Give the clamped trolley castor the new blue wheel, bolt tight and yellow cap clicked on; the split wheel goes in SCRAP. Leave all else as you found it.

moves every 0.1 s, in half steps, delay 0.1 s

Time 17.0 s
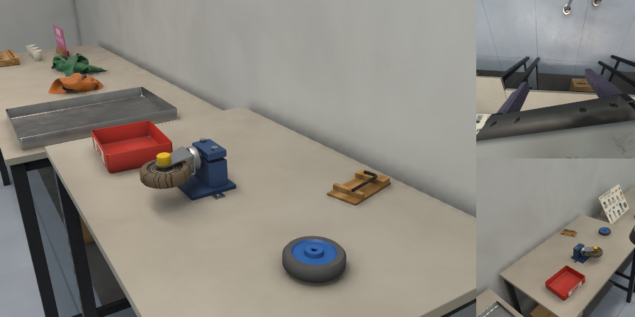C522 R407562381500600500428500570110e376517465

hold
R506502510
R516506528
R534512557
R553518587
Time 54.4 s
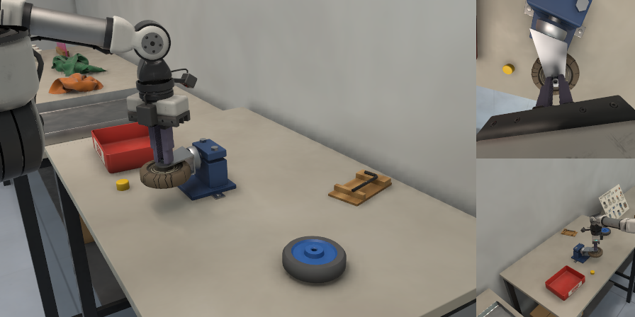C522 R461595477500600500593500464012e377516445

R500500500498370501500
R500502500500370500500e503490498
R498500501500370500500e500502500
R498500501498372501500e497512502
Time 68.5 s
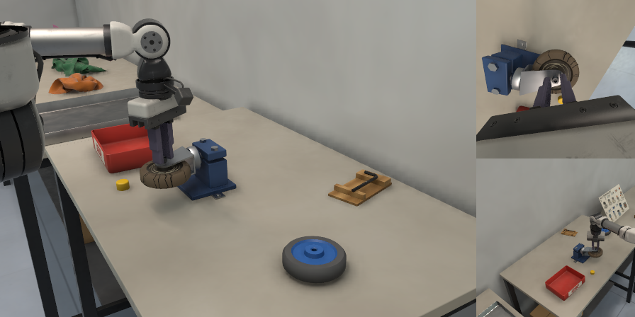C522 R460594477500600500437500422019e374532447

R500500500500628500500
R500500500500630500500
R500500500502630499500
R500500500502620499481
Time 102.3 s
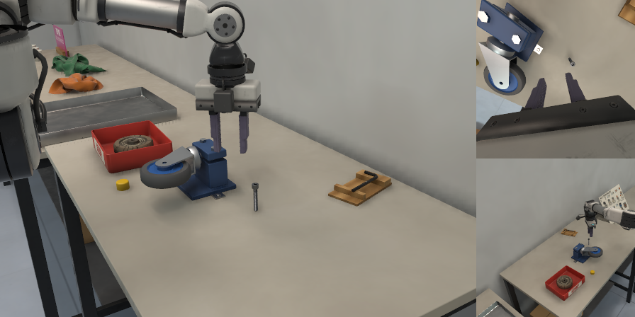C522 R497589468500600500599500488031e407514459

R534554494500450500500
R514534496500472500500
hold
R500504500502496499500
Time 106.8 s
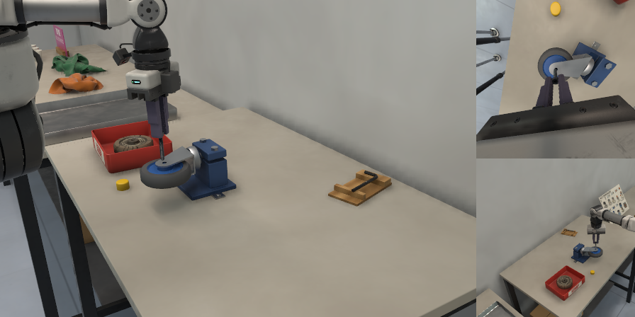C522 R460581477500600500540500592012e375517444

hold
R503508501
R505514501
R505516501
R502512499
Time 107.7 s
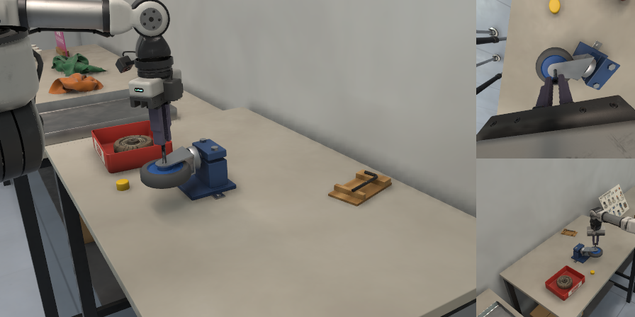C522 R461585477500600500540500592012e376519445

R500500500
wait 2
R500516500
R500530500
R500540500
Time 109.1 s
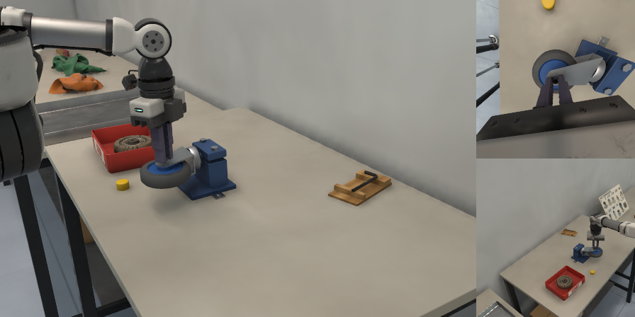C522 R461594477500600500558500582012e376523446

R504502502502630499500
R504502502502630499500
R505502504501630497500
R505502504501630497500
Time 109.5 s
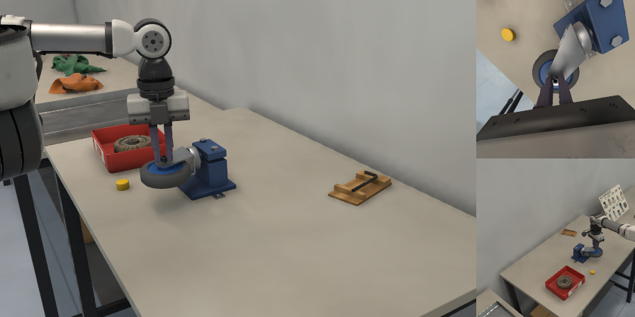C522 R461594476499600500600501507012e375528447

R505502504501630497500
R505502504503630498500
R505500504503630498500
R505500504501630497500
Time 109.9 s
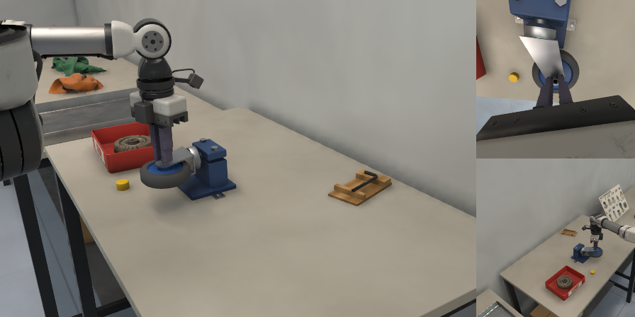C522 R460594477499600500568501426012e375531447

R507500503501630497500e499524503
R507500503501630497500
R507500503501632497500
R507500503501632497500
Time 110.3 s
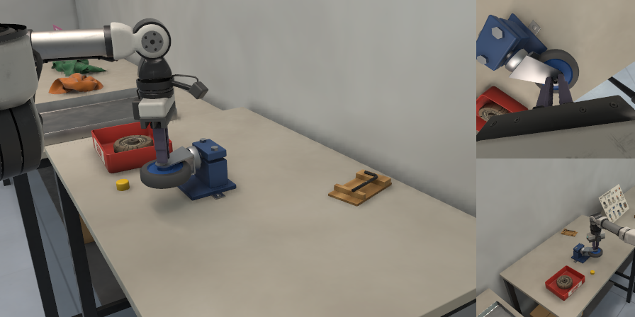C522 R460594477499600500485499401012e374535448

R505498501502630499500
R505498501502630499500
R505498501501630497500
R505498501501630497500e501520502
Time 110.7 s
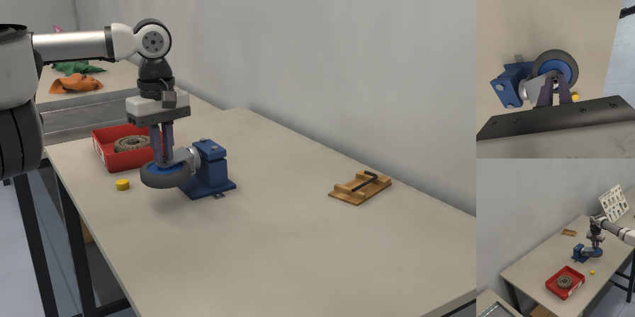C522 R461594477499600500413499451012e375536448

R505498501501630497500
R505498501502630499500
R504498500502622499510
R503498501501580497507
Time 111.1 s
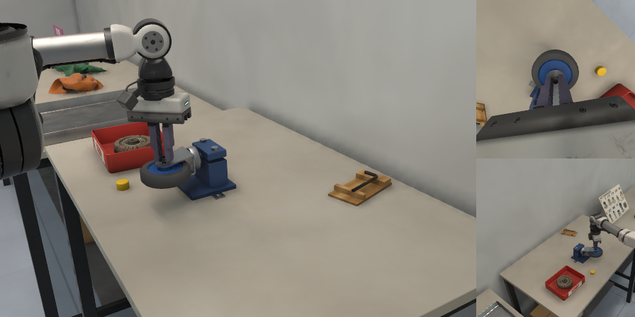C522 R461594477499600500407499536012e375539448

R503498501501534497500
hold
R500498500500494500500
R500498500500452500500
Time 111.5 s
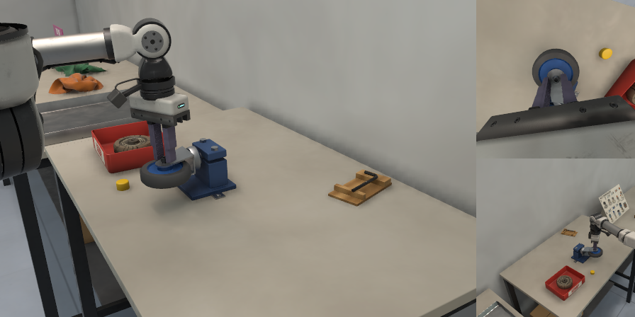C522 R461594477500600500419500558019e374540448

R500500500500404500500
R500500500498378501500
R500500500497372499500e503496501
R500500500499372498500
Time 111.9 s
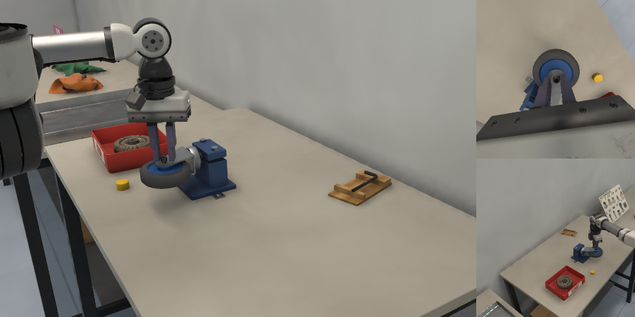C522 R461594477500600500400500497019e374538448

R500500500500370500500
R500500500498370501500
R500500500497372499500
R500500500499372498500e499494498
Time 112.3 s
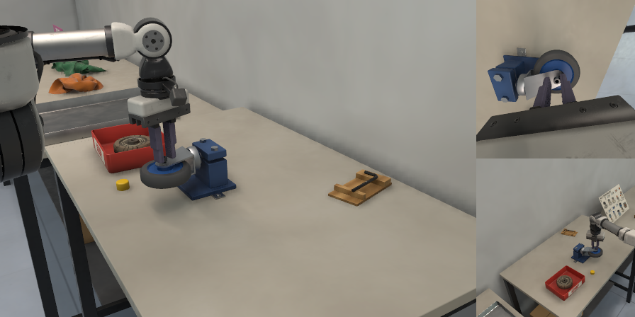C522 R461594477500600500440500420019e375536448

R500500500500372500500
R500502500500372500500
R500500500500372500500
R500500500500370500500
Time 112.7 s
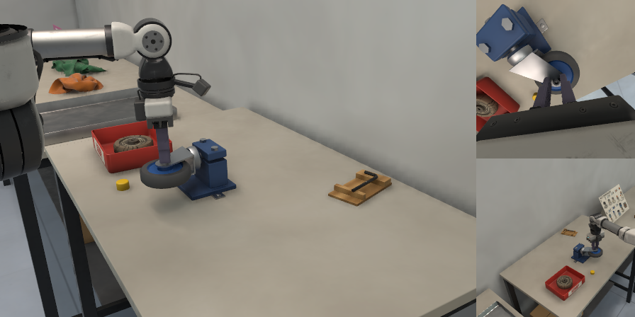C522 R461594477500600500525500403019e375534448

R499500498497370499500
R500500500497372499500
R500500500500372500500e502488499
R500500500500372500500
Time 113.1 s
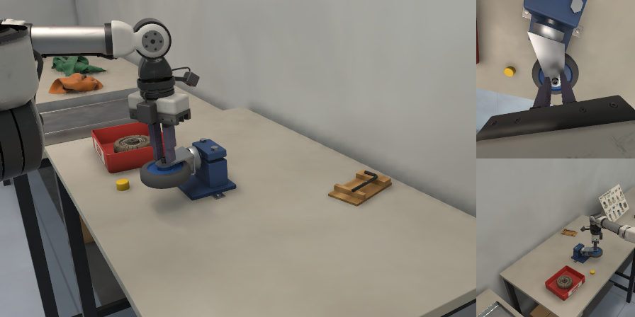C522 R461594477500600500591500459019e375531447

R502500499500372500500
R500500500498372501500
R500500500498372501500
R500500500500370500500
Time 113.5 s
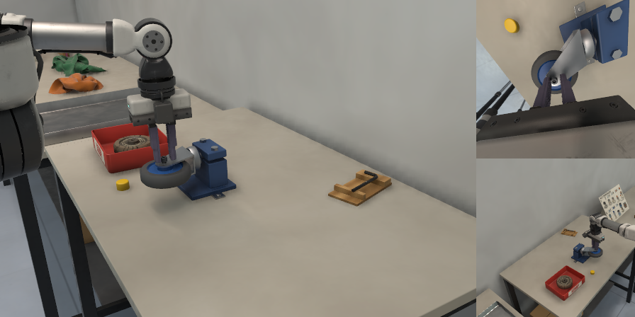C522 R461594477500600500589500546019e375527447

R500500500500380500481
R500500500500422500500
R500500500500468500500
R500500500500494500500
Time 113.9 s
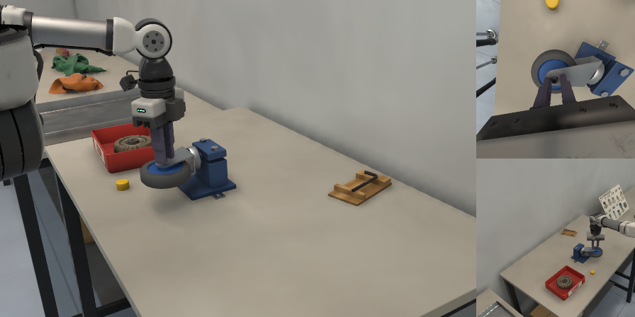C522 R461594477500600500541500591019e376522446

hold
hold
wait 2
R501500502502550499500e497518502
R501500502502600499500
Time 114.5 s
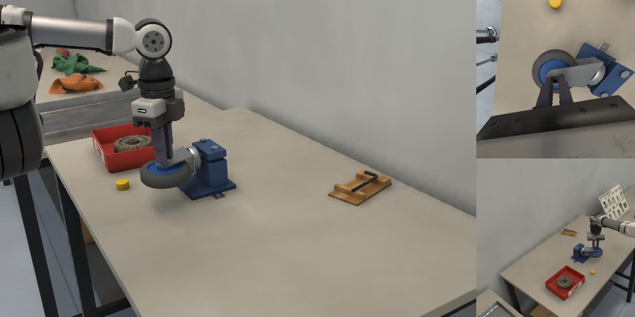C522 R461594477500600500539500592012e376522446

R502500503502628499500
R502500503502630499500
R503500505502630499500
R503500505502630499500
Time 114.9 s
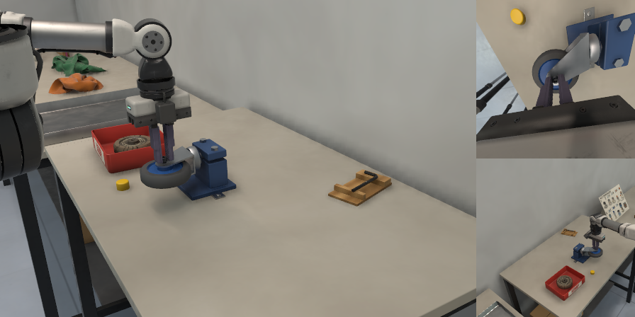C522 R461594476499600500592501539012e375526447

R503500505502632499500e494526501
R505500504501632497500
R506500506501632497500
R506500506502630496500
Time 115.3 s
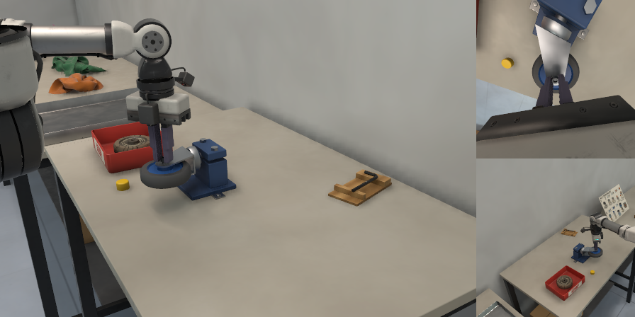C522 R460594476499600499588501453012e375531447

R506498506502630496500
R505498504502630496500
R507498503502632499500
R507498503502632499500
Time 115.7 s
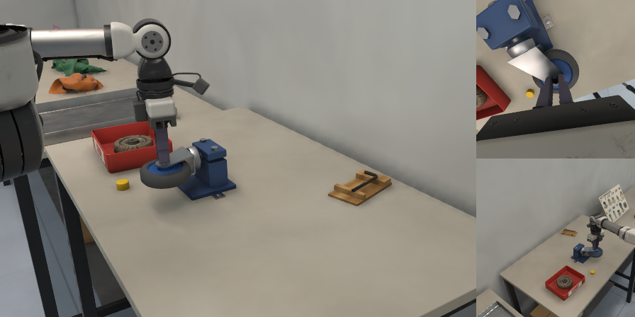C522 R461594477500600499519499402012e374534447

R507498503502632499500e499520503
R505498501501630497500
R505498501501630497500
R505498501501632497500
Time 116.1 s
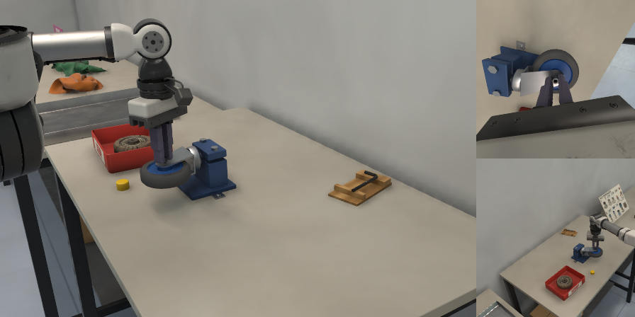C522 R461594477499600500435499424012e375537448

R505498501501632497500
R505498501501632497500
R505498501501630497500
R503498501502622499510
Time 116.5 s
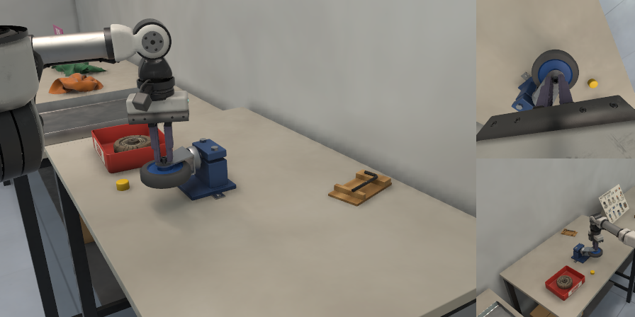C522 R461594477499600500400499504012e374538448

R503498501502582499507
hold
hold
hold
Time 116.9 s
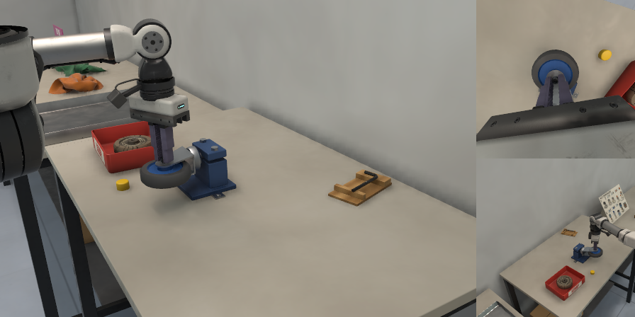C522 R461595477500600500418500558012e374539448

hold
R500500500500494500500
R500500500500452500500
R500500500500404500500e500500500
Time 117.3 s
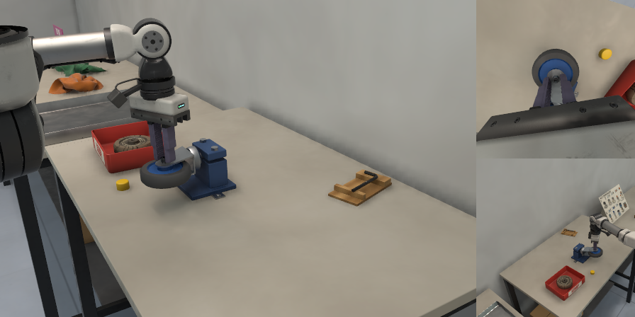C522 R461594477500600500418500557019e374539448

R500500500499378498500
R500500500499372498500
R500500500497372499500
R500500500498372501500
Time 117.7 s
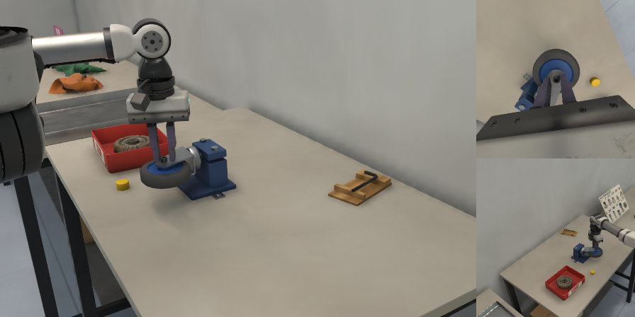C522 R461594477500600500401500486019e374539448

R500500500498372501500
R500500500500370500500e503492501
R500500500500370500500
R500500500499372498500
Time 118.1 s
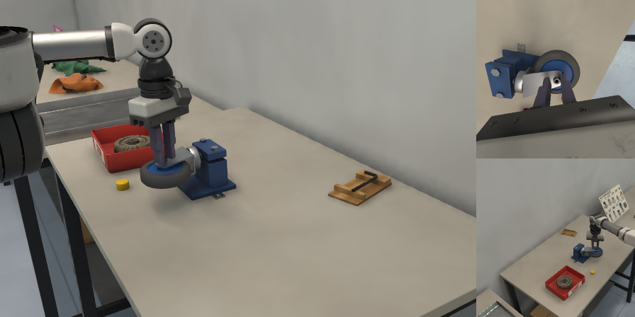C522 R461594477500600500449500414019e375536448

R500502500499372498500
R500500500500372500500
R502500499500372500500
R502500499500372500500
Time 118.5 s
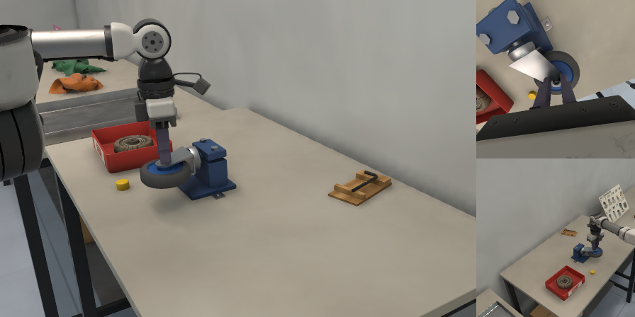C522 R461594477500600500536500407019e375533448

R500500500497372499500
R500500500497372499500e499490498
R500500500500370500500
R500500500500370500500
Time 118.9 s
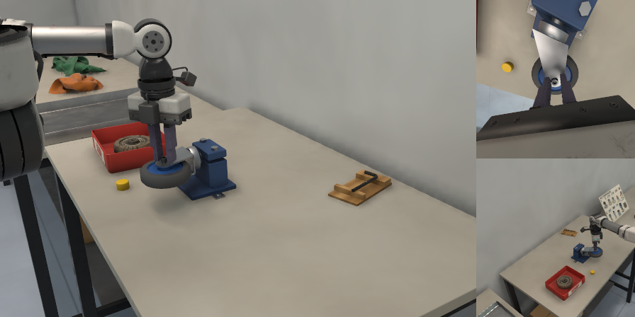C522 R461594477500600500595500469019e375530447

R500500500500372500500
R499500498498372501500
R500500500498372501500e504484500
R500500500500380500481
